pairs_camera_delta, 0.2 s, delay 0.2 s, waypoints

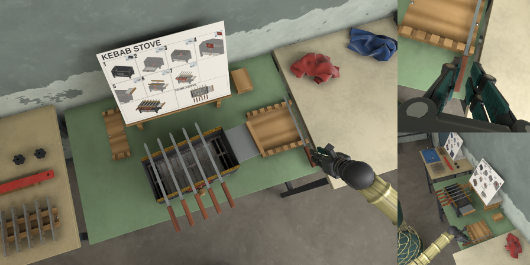R 456 87 1151, -16 -19 97, 96 -28 10, 20. Base. Camera 1221, 0 -29 -96

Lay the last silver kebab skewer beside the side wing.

position x=-2 y=-2 z=+13 rotation rx=+0.3 ry=+0.1 rz=+0.2 | base forward=+0 left=+0 turn_left=+0.0
